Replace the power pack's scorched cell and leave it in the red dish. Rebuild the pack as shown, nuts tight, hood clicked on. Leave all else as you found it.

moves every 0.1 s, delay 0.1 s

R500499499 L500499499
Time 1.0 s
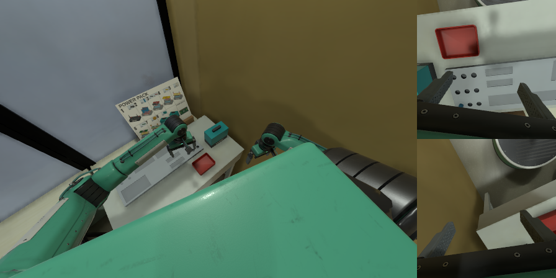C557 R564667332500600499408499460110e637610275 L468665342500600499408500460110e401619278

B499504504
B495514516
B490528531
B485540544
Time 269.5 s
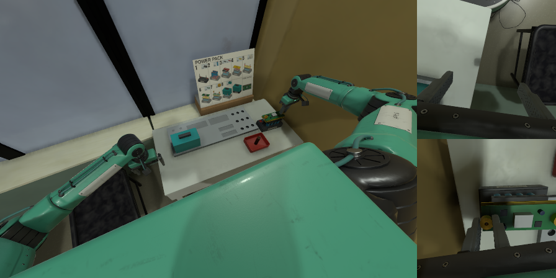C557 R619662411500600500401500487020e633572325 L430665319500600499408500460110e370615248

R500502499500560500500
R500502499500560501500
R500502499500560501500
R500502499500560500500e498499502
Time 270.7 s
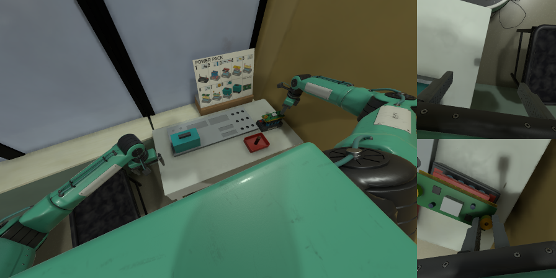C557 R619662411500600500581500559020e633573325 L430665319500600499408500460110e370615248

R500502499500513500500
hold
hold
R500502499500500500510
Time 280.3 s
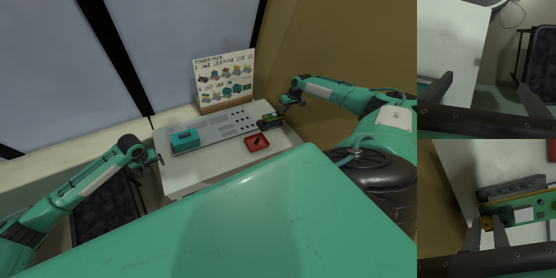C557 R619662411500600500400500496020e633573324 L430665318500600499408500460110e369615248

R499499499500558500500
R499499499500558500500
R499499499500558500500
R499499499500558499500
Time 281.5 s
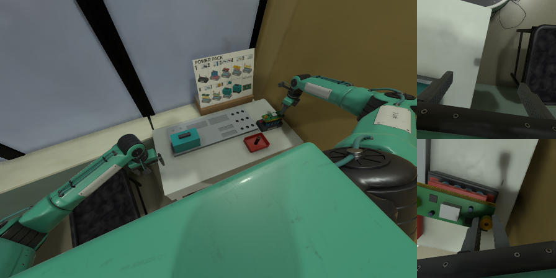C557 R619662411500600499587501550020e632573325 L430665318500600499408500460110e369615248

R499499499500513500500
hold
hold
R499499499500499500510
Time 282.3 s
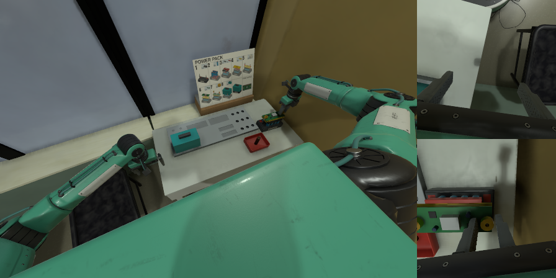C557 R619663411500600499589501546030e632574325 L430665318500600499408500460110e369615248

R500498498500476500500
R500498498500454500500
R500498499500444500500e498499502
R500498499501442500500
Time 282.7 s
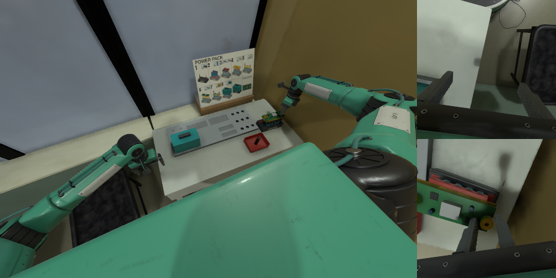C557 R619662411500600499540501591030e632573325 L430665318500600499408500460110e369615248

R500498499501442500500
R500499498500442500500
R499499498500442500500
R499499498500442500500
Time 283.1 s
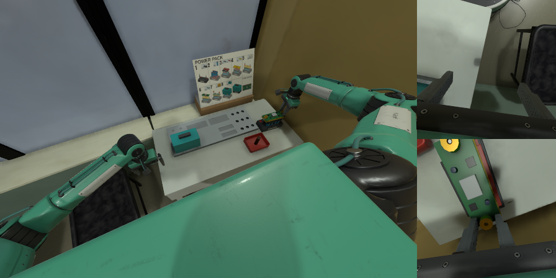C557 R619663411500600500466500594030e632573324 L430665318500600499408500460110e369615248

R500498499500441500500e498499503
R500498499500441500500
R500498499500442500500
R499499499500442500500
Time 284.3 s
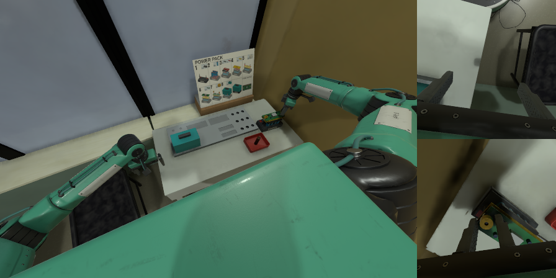C557 R619663411499600499468499405030e632573325 L430665318500600499408500460110e369615248

hold
hold
R499498498501500499471
hold
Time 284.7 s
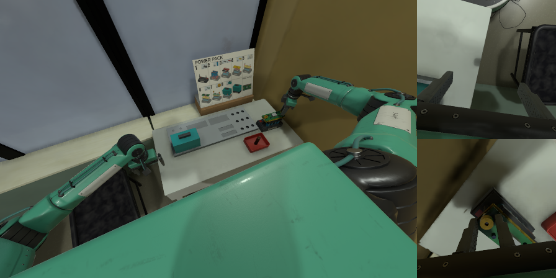C557 R619663411500600500470500405020e633573324 L430665318500600499408500460110e369615248

R500498499500500500500
hold
R500498499500513500500
R500498499500536500500
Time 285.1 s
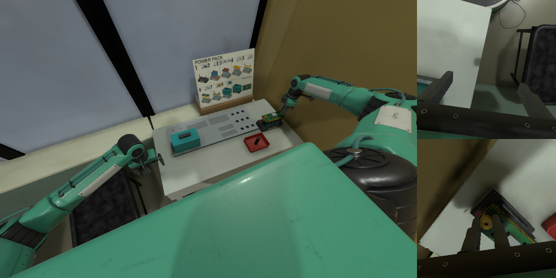C557 R619663411500600500463500407020e633573324 L430665318500600499408500460110e369615248

R500499498500552500500e498500503
R500499498500558500500
R500499498500559500500
R499499498500558500500
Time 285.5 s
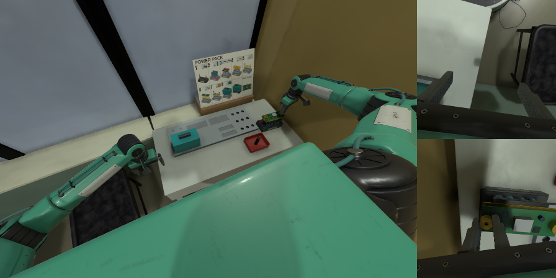C557 R619663411500600500407500464020e633573324 L430665318500600499408500460110e370615248

R499499498501558500500
R499499498501558500500e499499502
R499499498500558500500
R499499498500558500500
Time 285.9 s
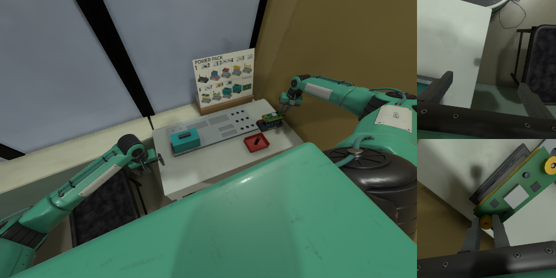C557 R619662411501600500418501557020e633572325 L430665318500600499408500460110e369615248

R499499498500559500500
R499499498500559500500
R499499498500558500500
R499499498500558500500
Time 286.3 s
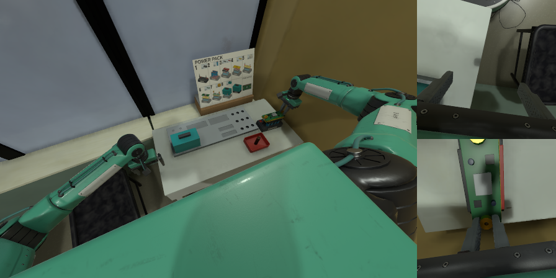C557 R619663411501600499481501598020e632573324 L430665318500600499408500460110e369615248

R499499498500558500500e498498502
R499499498501558500500
R499499499501559500500
R499499499500559500500
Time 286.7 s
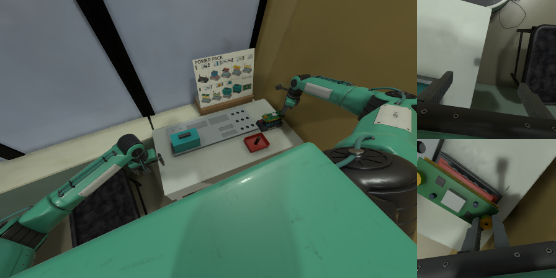C557 R619663410501600499571500570020e632573325 L430665318500600499408500460110e369615248

R499499499500545500500
R499499499501522500500
hold
hold
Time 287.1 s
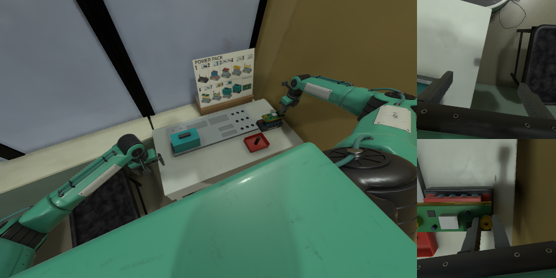C557 R619663411500600499589500546020e632573325 L430665318500600499408500460110e369615248

R499499499500500500500
hold
hold
R499499499500500500510
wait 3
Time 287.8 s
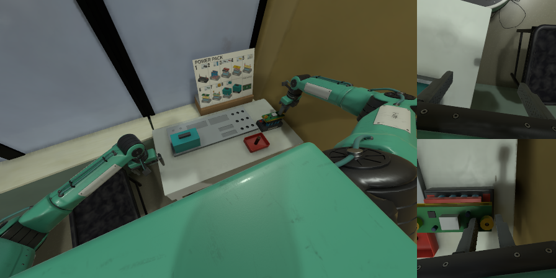C557 R619663410500600499589500546030e632573325 L430665318500600499408500460110e369615248

R500498498500487500500
R500498499500464500500
R500498499500447500500
R499498499500442500500
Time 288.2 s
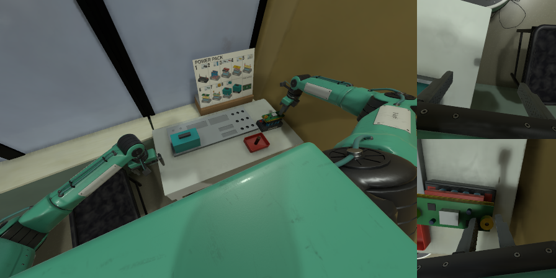C557 R619663411500600499568500574030e632573325 L430665318500600499408500460110e369615248

R499498498500442500500e499498502
R500498498500442500500
R500498499500442500500
R499499499500441500500
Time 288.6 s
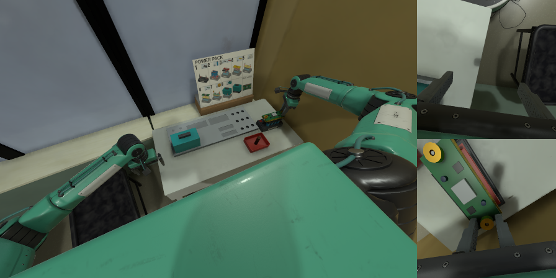C557 R619662410501600499477501597030e633572325 L430664318500600499408500460110e369615248

R499499499500441500500
R500498499500442500500
R500498499500442500500
R500498499500442500500e498499503
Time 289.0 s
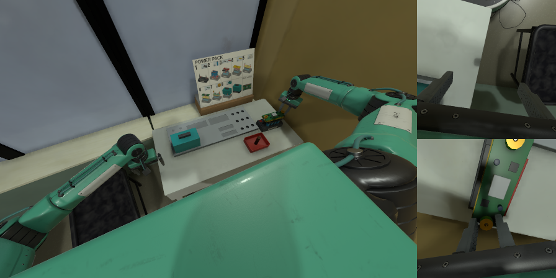C557 R619662411500600500416500554030e633573324 L430664318500600499408500460110e369615248

R500499499500442500500
R500498499500442500500
R499499498500441500500
R499498499500441500500
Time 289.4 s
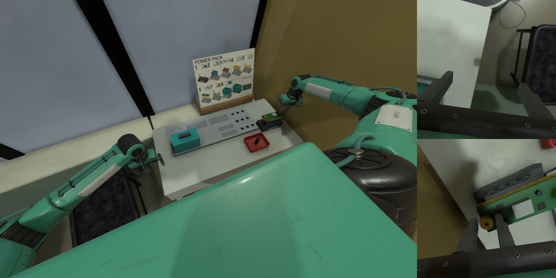C557 R619662411500600500409500460030e633572324 L430665318500600499408500460110e369615248

R499498499500442500500
R499498498500442500500
R500499498500455499500e498499502
R500499499500478499500
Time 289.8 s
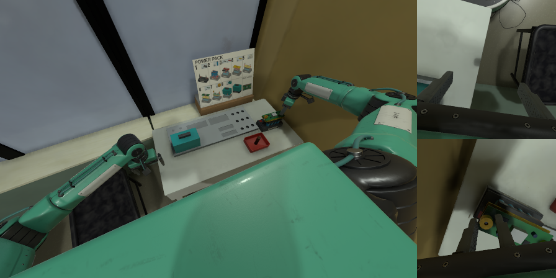C557 R619662410500600499465499406030e633573324 L430665318500600499408500460110e369615248

hold
hold
hold
R500498498501500500471
hold
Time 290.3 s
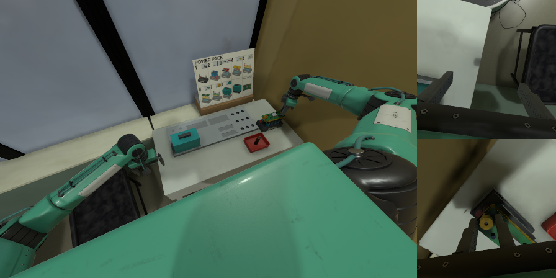C557 R619663411500600499470500405030e633572325 L430665318500600499408500460110e369615248

hold
R499498499
R499498499500513500500
R499498499500536501500
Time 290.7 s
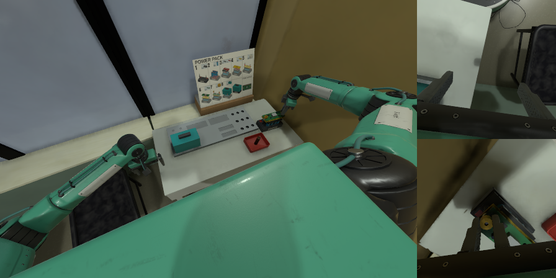C557 R619663410500600500463500407020e633572324 L430665318500600499408500460110e369615248

R499498499500553501500
R499498499500558500500
R499498499500558500500
R500498499500558500500e498499502
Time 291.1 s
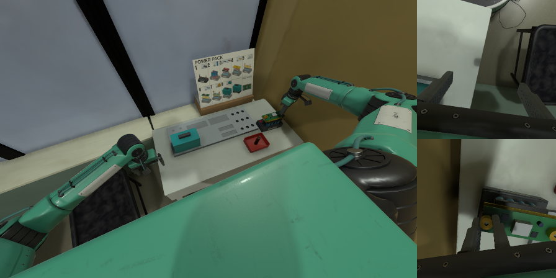C557 R619663411500600500411500454020e632573324 L430665318500600499408500460110e369615248

R500499499500558500500
R500499499500558500500
R500499499500559500500
R500498499501559500500
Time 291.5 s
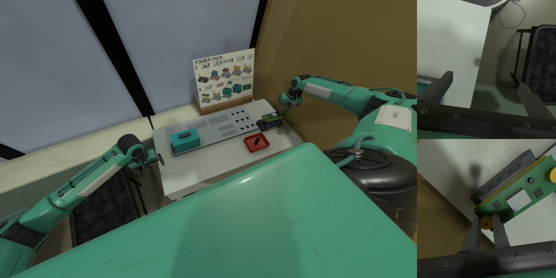C557 R619663411500600499408501538020e632573325 L430665318500600499408500460110e369615248

R500498499501558500500
R500498499500558500500
R499499499501559500500e498499503
R499499499501558500500
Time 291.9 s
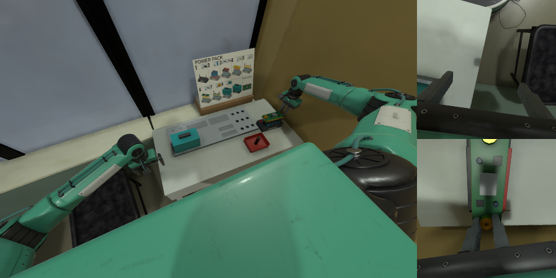C557 R619663411500600499470501595020e632573325 L430665318500600499408500460110e369615248

R499499499500558500500
R499499499500558500500
R499499499501558500500
R499498499501559500500
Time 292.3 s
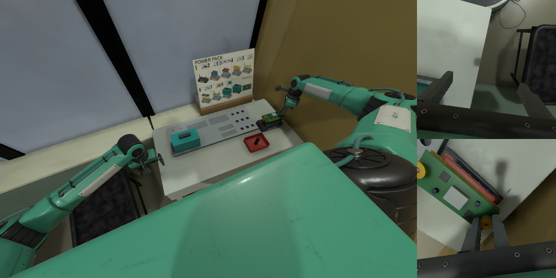C557 R619663411500600499562500578020e632573325 L430665318500600499408500460110e369615248

R499498499500546500500
R499498499500522500500
hold
hold
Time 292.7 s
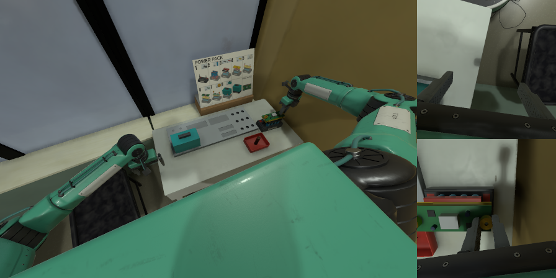C557 R619663410500600499589500546020e632574324 L430665318500600499408500460110e369615248

R500498499501500500510
hold
R500498499500500500500
hold
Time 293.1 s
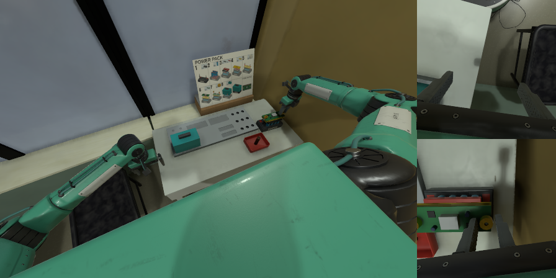C557 R619663411500600500589500546030e633574324 L430665318500600499408500460110e369615248

R499499499500496500500
R499499499500476500500
R500499499500454500500e498498503
R500498498500443500500
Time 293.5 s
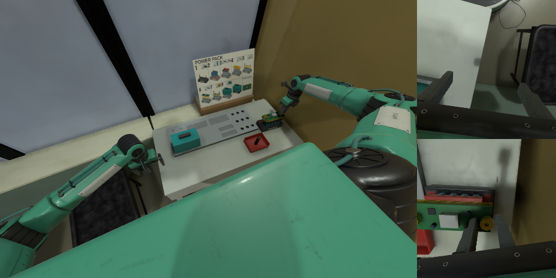C557 R619663411500600499575501566030e632573325 L430665318500600499408500460110e369615248

R499497499500442500500
R499499499500442500500
R500499499501442500500
R500498498501442500500
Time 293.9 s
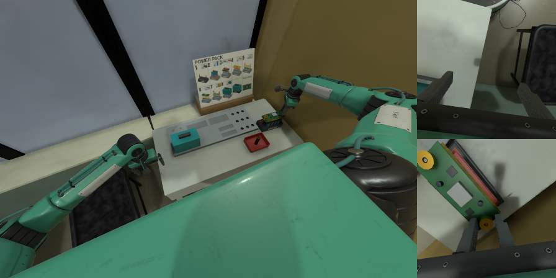C557 R619663411500600499498501600030e633573325 L430664318500600499408500460110e369615248

R500498498500441500500
R499499499500441500500
R499499499500442500500e497500504
R500498499500442499500
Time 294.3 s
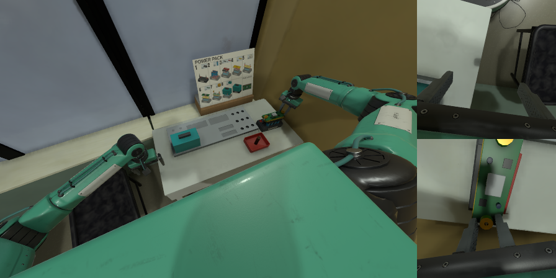C557 R619663411500600500416500554030e633573324 L430665318500600499408500460110e369615248

R500498499500442499500
R499499498500442500500
R499498498500441500500
R500498499500442500500
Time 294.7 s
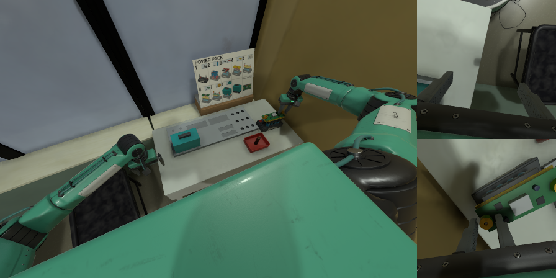C557 R619663411500600500402500481030e633573324 L430665318500600499408500460110e369615248

R500498499500442500500e498499502
R500499499500442500500
R500498499500445500500
R499498499500466500500
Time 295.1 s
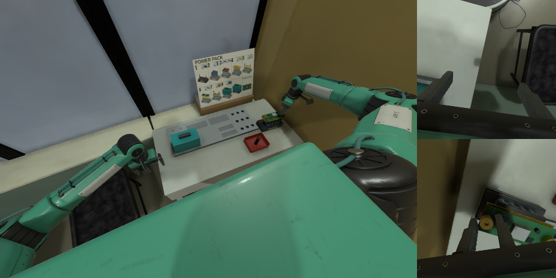C557 R619663411500600499451499413030e632573325 L430665318500600499408500460110e369615248

R499498499501488500500
hold
R500499498
R500499498500500500471
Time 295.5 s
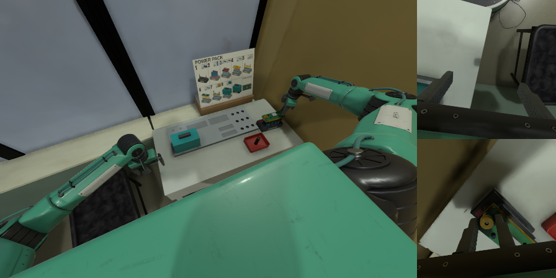C557 R619663411500600500470500405030e633573324 L430665318500600499408500460110e369615248

hold
hold
hold
R499498499500504500500
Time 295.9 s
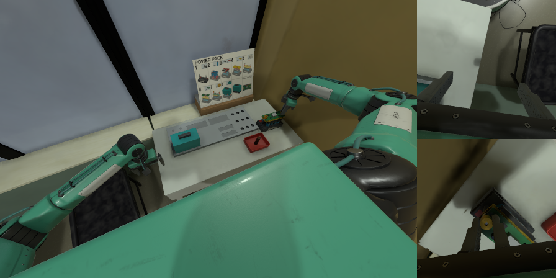C557 R619663410500600500470500405020e633573324 L430665318500600499408500460110e369615248

R499498499500524500500
R500498499500546500500
R500499499500557500500
R500499499500558500500e498500503
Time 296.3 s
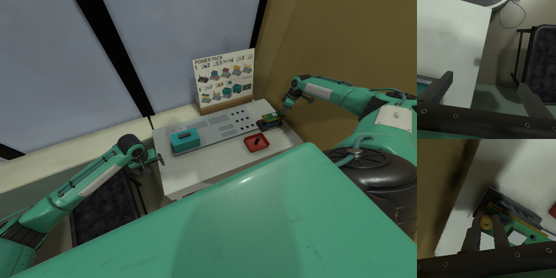C557 R619663410500600500431500428020e633573324 L430665318500600499408500460110e369615248

R500499499500558500500
R500499499500558500500
R500499499500558500500
R500499499500559500500
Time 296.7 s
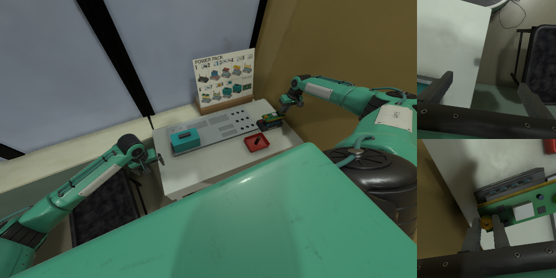C557 R619662411500600500400500506020e633573324 L430664318500600499408500460110e369615248

R500499499500559500500
R500499499500558500500e497500504
R500499499500558500500
R500499499500559500500
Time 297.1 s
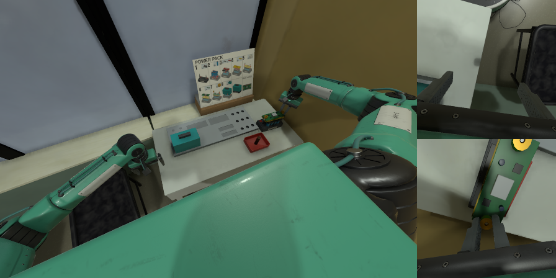C557 R619663411500600500450501587020e633573325 L430665318500600499408500460110e370615248

R500499499500559500500
R500499498500558500500
R500499498500558500500
R500499498500558500500
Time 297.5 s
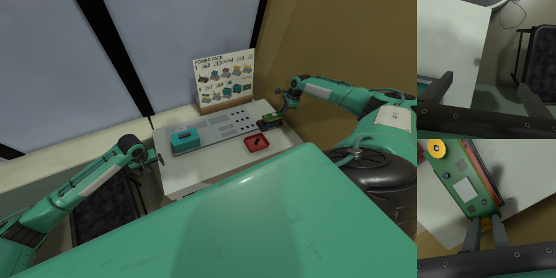C557 R619663410500600499524501597020e633573324 L430665318500600499408500460110e370615248

R500499498500558500500e498499503
R500499498500554500500
R500499498500534500500
R500499498500513500500
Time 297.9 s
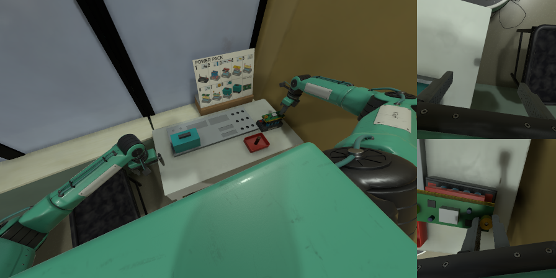C557 R619663410500600499586500550020e633573325 L430665318500600499408500460110e370615248

hold
hold
R500499498500500500510
hold
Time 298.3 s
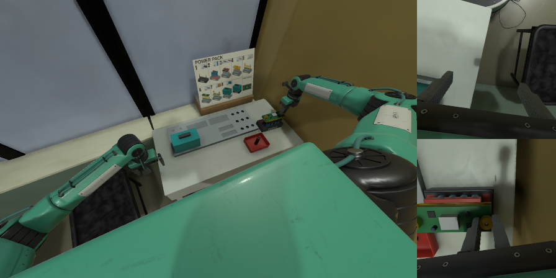C557 R619663410500600499589500546020e633573325 L430665318500600499408500460110e370615248

hold
hold
R499498499500496500500
R499498499500478500500
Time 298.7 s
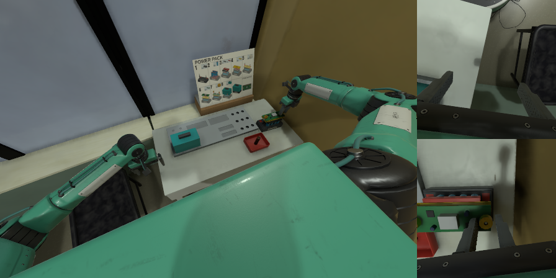C557 R619663410500600499589500546030e632573325 L430665318500600499408500460110e369615248

R499498499500458500500
R499499499500449500500
R499499499500448500500
R500498499501447500500
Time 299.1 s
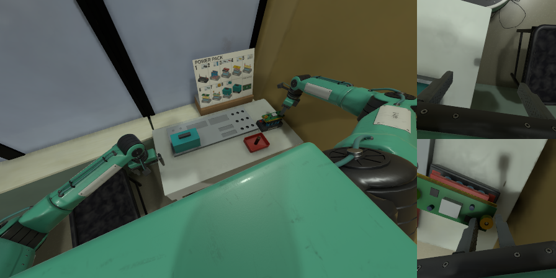C557 R619663410500600499538501593030e632573325 L430665318500600499408500460110e369615248

R500498499501447500500
R500498499500448500500
R499499499500448500500e497500505
R499499499500448500500
